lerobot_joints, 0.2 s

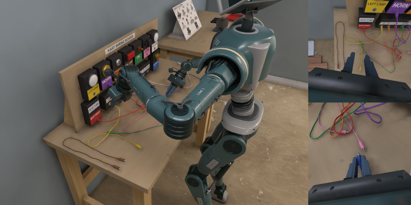R joints 18 45 -47 101 69 -44 -37, 425 -131 28, 28 62 -74, 91 -41 0, 11. L joints 48 87 -47 121 79 -64 20, 444 367 273, 48 -12 -87, -25 -97 0, 28. Torso joints 457. Base. Camera -104 1018 882, 39 -71 -59, -88 -48 -1
{"right_j1.pos": 18.1, "right_j2.pos": 45.4, "right_j3.pos": -47.0, "right_j4.pos": 101.1, "right_j5.pos": 68.8, "right_j6.pos": -44.5, "right_j7.pos": -37.4, "right_grip.pos": 10, "left_j1.pos": 48.0, "left_j2.pos": 87.2, "left_j3.pos": -46.6, "left_j4.pos": 120.7, "left_j5.pos": 79.3, "left_j6.pos": -64.2, "left_j7.pos": 20.1, "left_grip.pos": 25, "t1.pos": 457.4, "forward.pos": 0.0, "left.pos": 0.0, "turn_left.pos": 0.0}

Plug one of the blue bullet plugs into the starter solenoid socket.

{"right_j1.pos": 17.9, "right_j2.pos": 48.1, "right_j3.pos": -44.7, "right_j4.pos": 104.2, "right_j5.pos": 67.4, "right_j6.pos": -45.0, "right_j7.pos": -31.6, "right_grip.pos": 0, "left_j1.pos": 48.0, "left_j2.pos": 87.2, "left_j3.pos": -46.6, "left_j4.pos": 120.8, "left_j5.pos": 79.2, "left_j6.pos": -64.2, "left_j7.pos": 20.2, "left_grip.pos": 25, "t1.pos": 457.5, "forward.pos": 0.2, "left.pos": 0.0, "turn_left.pos": 0.0}
